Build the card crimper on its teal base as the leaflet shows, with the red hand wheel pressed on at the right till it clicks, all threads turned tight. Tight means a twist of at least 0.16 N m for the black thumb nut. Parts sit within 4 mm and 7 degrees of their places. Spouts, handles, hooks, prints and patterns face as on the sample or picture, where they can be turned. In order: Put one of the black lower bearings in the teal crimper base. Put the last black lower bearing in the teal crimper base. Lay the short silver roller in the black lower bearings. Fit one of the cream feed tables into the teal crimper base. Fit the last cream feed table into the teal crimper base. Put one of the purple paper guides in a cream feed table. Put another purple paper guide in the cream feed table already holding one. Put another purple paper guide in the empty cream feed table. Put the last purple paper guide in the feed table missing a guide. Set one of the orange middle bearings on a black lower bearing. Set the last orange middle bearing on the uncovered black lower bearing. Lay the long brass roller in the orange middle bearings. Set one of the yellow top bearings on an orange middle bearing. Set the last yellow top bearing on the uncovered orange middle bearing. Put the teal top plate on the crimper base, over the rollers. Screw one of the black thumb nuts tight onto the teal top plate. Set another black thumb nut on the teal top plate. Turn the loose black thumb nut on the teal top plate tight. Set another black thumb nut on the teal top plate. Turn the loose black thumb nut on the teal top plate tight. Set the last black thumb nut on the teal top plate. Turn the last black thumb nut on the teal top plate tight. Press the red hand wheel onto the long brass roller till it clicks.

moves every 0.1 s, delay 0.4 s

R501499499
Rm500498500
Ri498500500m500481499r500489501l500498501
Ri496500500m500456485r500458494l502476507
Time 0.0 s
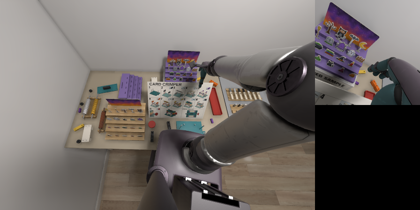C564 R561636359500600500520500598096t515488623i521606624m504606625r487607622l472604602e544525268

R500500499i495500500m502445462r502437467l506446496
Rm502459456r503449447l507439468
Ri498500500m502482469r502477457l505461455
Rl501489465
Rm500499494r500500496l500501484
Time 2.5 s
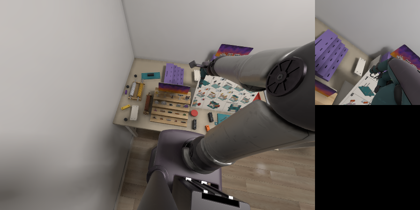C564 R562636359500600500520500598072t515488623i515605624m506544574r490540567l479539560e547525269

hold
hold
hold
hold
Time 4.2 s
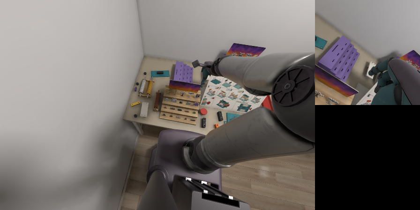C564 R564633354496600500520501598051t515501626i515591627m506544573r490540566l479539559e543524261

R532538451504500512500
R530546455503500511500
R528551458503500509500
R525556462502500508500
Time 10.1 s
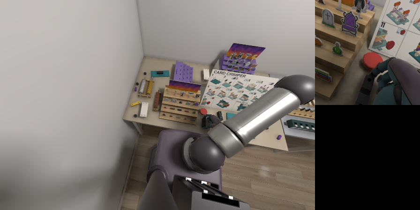C564 R587713316463593507520500598045t515505624i515587625m506544565r490541558l478541552e610581302

R560463498498500502500
R565461497498500502500
R567460498498500502500
R568460498497500502500e491484495
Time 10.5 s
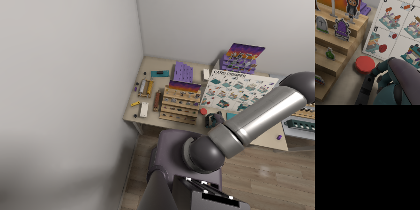C564 R593707316463592507520501598046t515505624i515587625m506545563r490542557l478541551e608575300

R567460498497500502500e494490498
R564462498497500502500e497495499
R558466498498500502500e501499498
R543479498
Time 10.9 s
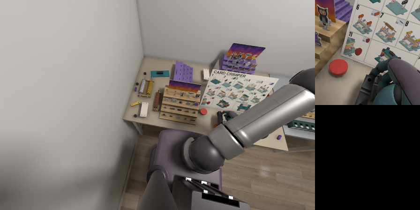C564 R613695316461592505520503598046t515505624i515587625m506545563r490542556l478541551e605566296

R527492498499500501500
R512500499
Rt500518499
hold
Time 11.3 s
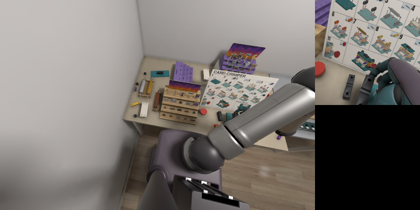C564 R632684315458591502519506598046t515505624i515587625m506545563r489542556l478541551e604564295

hold
hold
R499500499
R499502499501500498500
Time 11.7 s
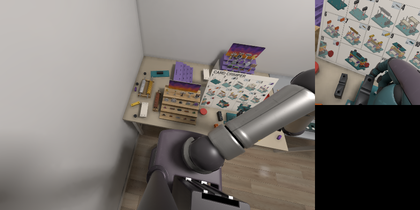C564 R637683315458591502519507598046t515505624i515587625m506545563r489542556l478541551e605566295

R499503499502500497500
R498504499503501496500
R498504499503501495500
R498505498503500495500
R498505498502500496500
R498505499
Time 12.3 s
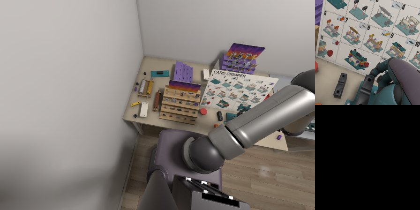C564 R637684315459591502519506598046t515505624i515587625m506545563r489542556l478541551e605566295

R499505499
R499506499
R499506499
R499506499
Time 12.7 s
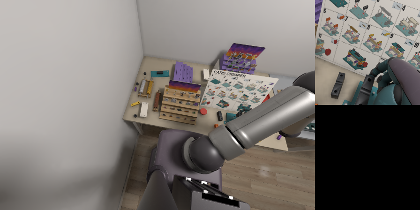C564 R637686315463593505520502598046t515505624i515587625m506545563r489542556l478541551e606566294

R499506499
R499506499
R499506499
R499506499
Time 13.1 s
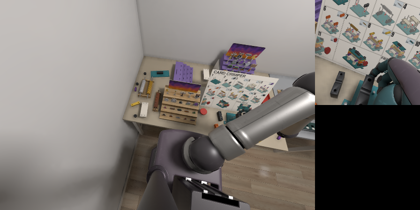C564 R637688315464593506520502598046t514505624i515587625m506545563r489542556l478541551e607567293

R499505499
hold
hold
hold
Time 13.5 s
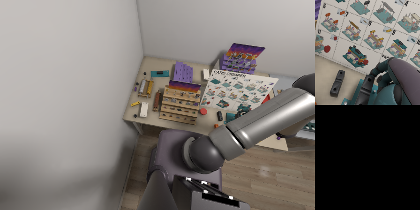C564 R637690315464593506520502598046t514505624i515587625m506545563r489542556l478541551e608568293

hold
R498504499
R498509499
R498518499
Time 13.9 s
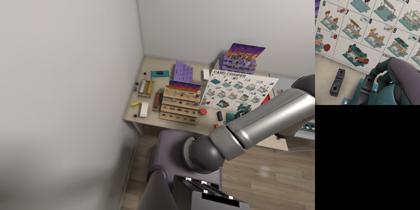C564 R637691315464593506520502598046t514505624i515587625m506545563r489542556l478541551e609569293

R498525499
R498531499
R499533499e512527502
R499533499e512528502
R499531499e511527502
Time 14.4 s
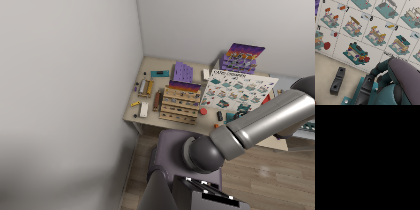C564 R637695315464593506520502598046t514505624i515587625m506545563r489542556l478541551e610571293

R499525499e509522501
R499518499
R499510499
hold
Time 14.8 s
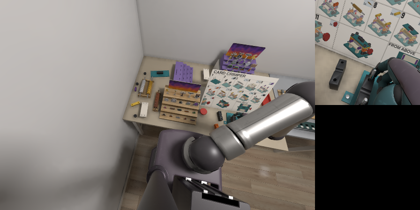C564 R637705315464593506520502598046t514505624i515587625m506545563r489542556l478541551e613579294

hold
hold
R499499500500500500500
hold
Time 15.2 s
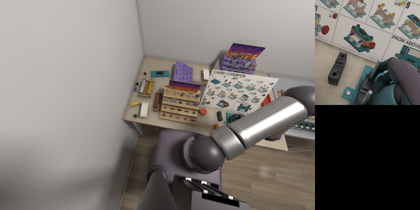C564 R637710315464593506520501598046t514505624i515586625m506545563r489542556l478541551e616584294

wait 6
Rt502518500i501483499
Rt501508500i501492500
Rt500499500i500501500
Rt500498500i500503500
Rt500496500i500504500
Rt500495500i500507500m500499503r500499502l500499501
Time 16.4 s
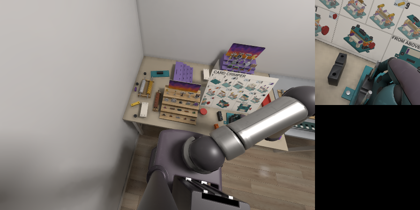C564 R637710315464593506520501598046t515505624i515586625m506545563r489542556l478541551e616584294

R499499499t500497500i500505500m500499507r501497503l501497503
Rt500499500m500498507r500498506l501498505
Rt500501500m500500506
Rm500500504r500500503
Rm500501503r500500502l500500502
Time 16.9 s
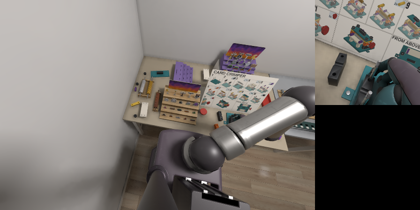C564 R637710315464593506520501598054t515499624i515593625m506544565r490542557l478541552e616584294

Rm500500502r500500502
Rr500500502l500500502
Rr500500502
Rr500500502l501500502
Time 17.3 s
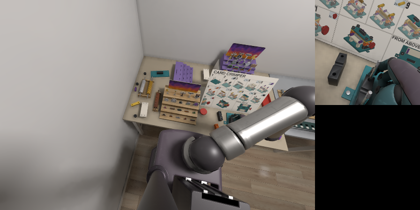C564 R637710315464593506520501598054t515500624i515594625m506544573r490540563l478539557e616584294

hold
R499496499
R498491499
R498478499
R498462499
R498445500500502500500
R497433500500504500500e471446498
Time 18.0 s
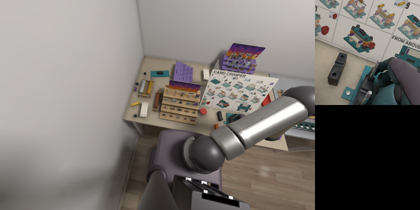C564 R637710315464593506520501598054t515500624i515594625m506543574r490540566l479539560e616584294

R495426501500509500500e464440496
R493424502500515500500e456437494
R491423504500520500500e450436490
R490423504501522500500e444437487
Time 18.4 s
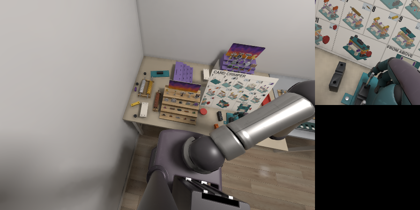C564 R637698315464593506521501598054t515500624i515594625m506543574r490540566l479539560e613576293

R489422505501524500500
R489423504501524501500
R489427504501525501500
R489433504501525501500
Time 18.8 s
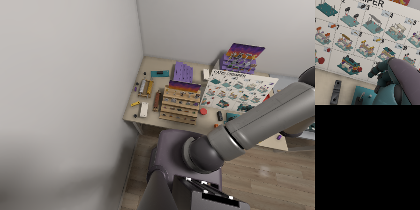C564 R635675316466593512536501593054t515500624i515594625m506543574r490540566l479539560e600557292

R489443504500525500500
R490454504500526500500
R491465504500526500500
R491475504501526500500
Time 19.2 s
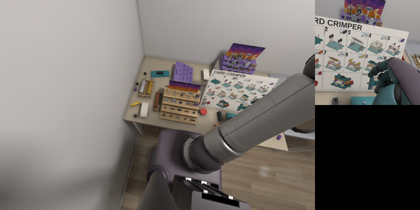C564 R633652318470593521559501581054t515500624i515594625m506543574r490540566l479539560e581539286

R492483503501526500500
R492490503500527500500
R493496503500527500500
R493501503500527500500
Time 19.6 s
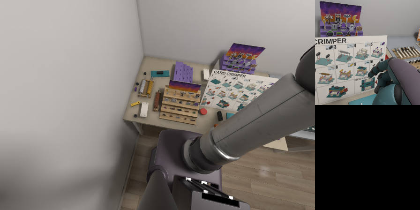C564 R630638320477593528579501562054t515500624i515594625m506543574r490540566l479539560e563529278

R494505503500525500500
R494508502500522500500
R495509502500519500500e494501506
R495511501500517500500e491502517
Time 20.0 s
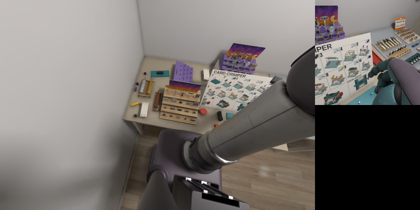C564 R628635322486593534593501537054t515500624i515594625m506543574r490540566l479539560e553526272

R495512501500516500500e485505529
R496512501499515500500e480507538
R496511501500515500500e476510542
R496513502500517499500e472515550
